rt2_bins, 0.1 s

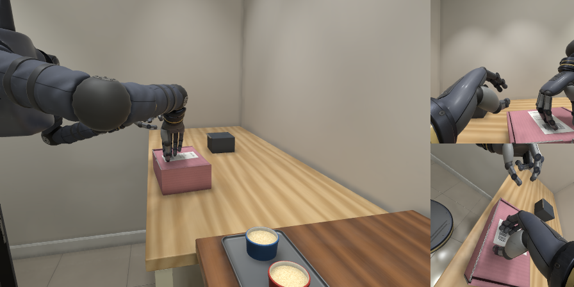R 478 -35 97, -5 -4 -100, 5 100 -4, 40, tips 15 19 124, 21 75 125, 4 74 125, -12 75 122, -27 77 109. L 457 117 185, 79 -48 -39, -55 -27 -79, 23, tips 15 -28 124, 24 -66 125, 6 -65 125, -10 -40 66, -22 -39 60. Base. Camera 404 -914 357, 25 94 -25, 97 -26 0

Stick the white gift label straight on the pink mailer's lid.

0 128 128 128 128 128 128 147 128 128 128 128 128 128 128 128 128 128 128 128 128 128 128 128 128 128 128 128 128 194 128 128 128 128 128 128 128 128 128 128 128 128 128 128 128 128 128 128
